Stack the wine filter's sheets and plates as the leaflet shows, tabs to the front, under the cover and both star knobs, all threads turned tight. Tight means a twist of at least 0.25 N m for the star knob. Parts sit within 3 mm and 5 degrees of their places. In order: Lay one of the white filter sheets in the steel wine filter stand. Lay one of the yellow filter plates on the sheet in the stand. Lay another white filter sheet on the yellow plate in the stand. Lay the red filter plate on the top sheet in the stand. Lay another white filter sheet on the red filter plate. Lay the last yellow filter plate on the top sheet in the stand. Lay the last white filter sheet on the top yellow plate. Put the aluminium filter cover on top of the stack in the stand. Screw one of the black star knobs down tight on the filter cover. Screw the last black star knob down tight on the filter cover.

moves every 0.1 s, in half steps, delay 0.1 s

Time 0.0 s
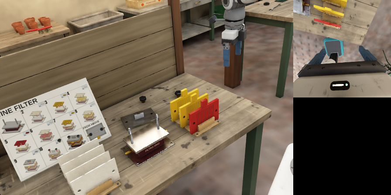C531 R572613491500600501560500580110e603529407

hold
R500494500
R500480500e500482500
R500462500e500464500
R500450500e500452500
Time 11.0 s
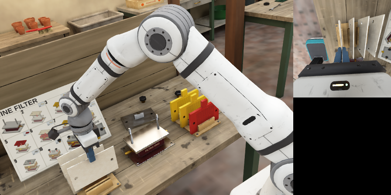C531 R433650412494600502445495583003e507540379

R555422548517506532500
R555430548520508533500
R555436548521510532500
R555440548523510531500
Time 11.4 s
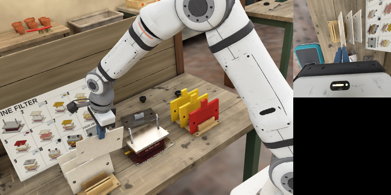C531 R444634421472595514452473584003e527526375

R554446550525510530500
R554454550525510530500
R556460549527510529500
R556468549528510526500
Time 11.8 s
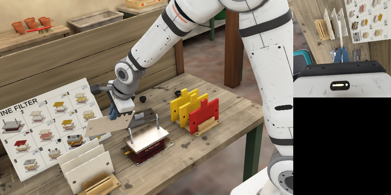C531 R455623431454583532467451581003e543519369

R556474549529510525500
R558484553530512522500
R559494555532512521500
R556506554534512518500
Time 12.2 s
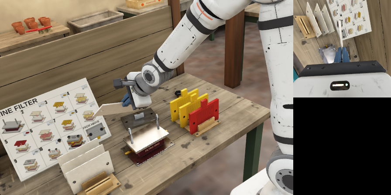C531 R466617441444566550483431570003e551517366

R551516550535512515500
R547528545533512512500
R544536540532512508500
R537546535531510504500
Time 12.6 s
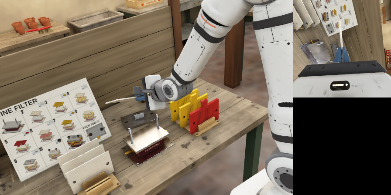C531 R477620451442545568496415553003e549518372

R528554531530508502500
R518564522532506501500
R512568518532504501500
R503574510531502499500
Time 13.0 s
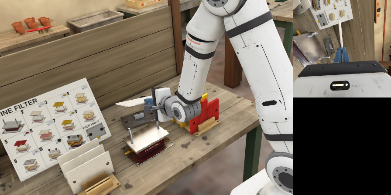C531 R483630457445528579501406534003e536527387

R496576505531500499500
R487574498533498498500
R483568493531496499500
R485552492523496501500
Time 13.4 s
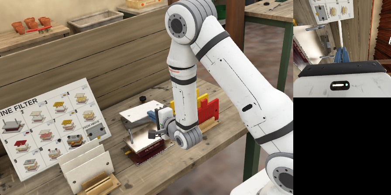C531 R483646459446511583500401513003e519547405

R492532493517498502500
R495514496
hold
hold
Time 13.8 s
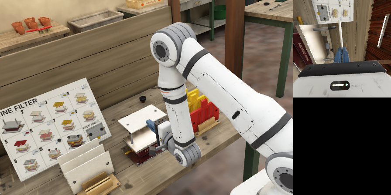C531 R481654457445500583500400500003e510561412

hold
R503510501
R504520500500498500500
R504526500
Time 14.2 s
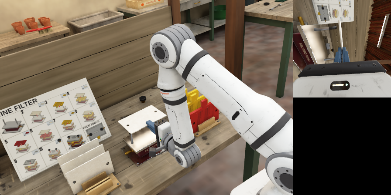C531 R481655457445500583500400500003e510562412

R503526501
R500532500494500497500
R498544501487500493500
R500554500482500487500
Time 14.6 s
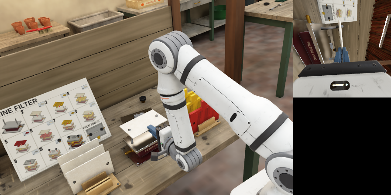C531 R481661457444503583499400502003e508567415

R500560500479500486500
R500546500485500490500
R500528500493500495500
R500512500
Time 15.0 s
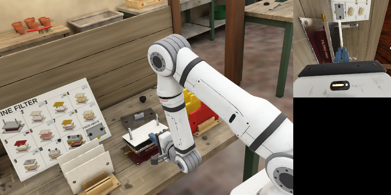C531 R481671457445516582491401513003e507569416

hold
R500500500
hold
hold
R500500500500500500510
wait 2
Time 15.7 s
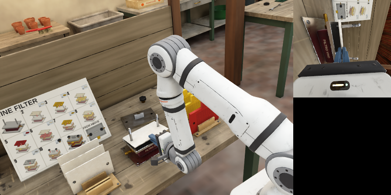C531 R481672457445517582491401514003e507570416

hold
R503500496
R505500493
R513498482
